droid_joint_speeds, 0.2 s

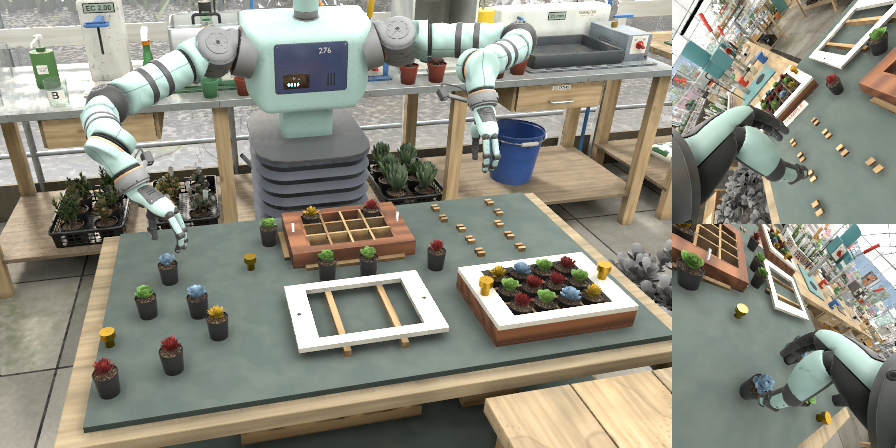R joints 50 68 -33 76 117 -74 -16, 576 -369 106, 0 1 -100, 71 71 0, 58, tips 13 4 104, 18 74 105, 3 75 106. L joints 60 85 -48 120 85 -78 78, 501 299 173, 0 0 -100, -100 0 0, 50, tips 13 -8 105, 18 -71 106, 3 -70 105. Torso joints 236. Base. Camera 1617 -262 699, -85 18 -49, 21 98 0

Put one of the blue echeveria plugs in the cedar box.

[0.03, -0.02, 0.02, -0.15, 0.06, -0.07, -0.11, 0.28, 0.000, 0.000, 0.000, 0.000, 0.000, 0.000, 0.000, 0.000, 0.000, 0.00, 0.00, 0.00, 0.00, 0.00, 0.00, 0.00, 0.38, 0.000, 0.000, 0.000, 0.000, 0.000, 0.000, 0.000, 0.000, 0.000, 0.000, 0.000, 0.000, 0.00]
